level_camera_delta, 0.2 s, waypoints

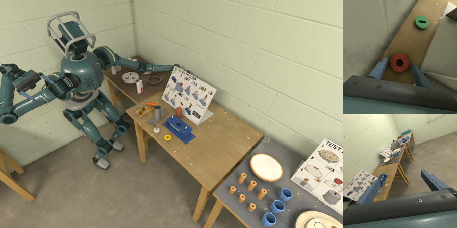R -629 571 743, 86 29 -41, -48 20 -86, 110. L 164 994 1365, 49 82 -29, -50 0 -86, 65. Base. Camera 1022, 2 70 72, 100 -2 0

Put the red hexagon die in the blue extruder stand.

R500500500 L507510496500500500500 B500500500
